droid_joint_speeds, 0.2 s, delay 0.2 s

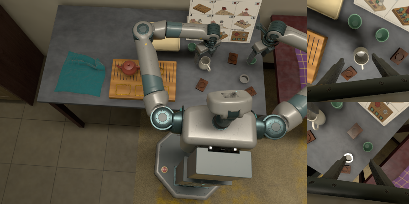R joints 103 51 -89 121 103 -96 40, 504 -252 972, 0 0 -100, 50 -86 0, 80. L joints 97 21 -92 111 -84 89 -57, 517 24 905, -1 0 -100, 54 -84 -1, 95. Torso joints 610. Base. Camera -226 232 2264, 32 4 -95, 8 -100 -2

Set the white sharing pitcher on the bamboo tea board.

[0.00, 0.00, 0.00, 0.00, 0.00, 0.00, 0.00, 0.38, 0.00, 0.00, 0.00, 0.00, 0.00, 0.00, 0.00, 0.26, 0.001, 0.000, 0.000, 0.00]
